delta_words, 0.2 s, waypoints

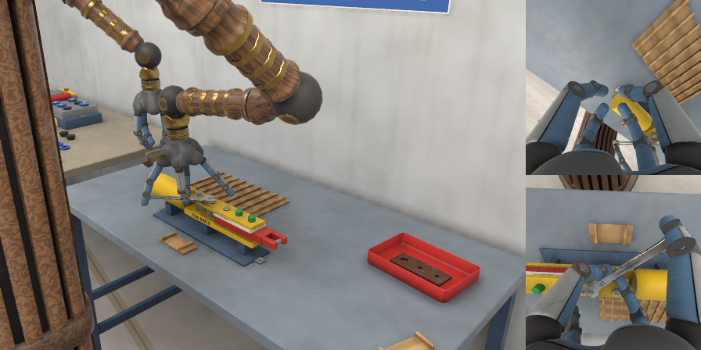R -223 604 1294, 5 100 1, -4 -1 100, 12, tips 0 -15 178, 117 -10 176, 1 16 178, -129 0 171. L -354 528 1556, 0 100 0, 69 0 72, 34, tips 0 27 179, 27 0 179, 0 -27 179, -26 0 179. Base. Camera 735, 0 38 92, 100 0 0

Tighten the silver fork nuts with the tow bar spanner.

R right 2 away 6 cw 3 close 11t500522486i499510501m497469479r500500500 L right 0t500501500i500500500m500500500r500500500 B500500500
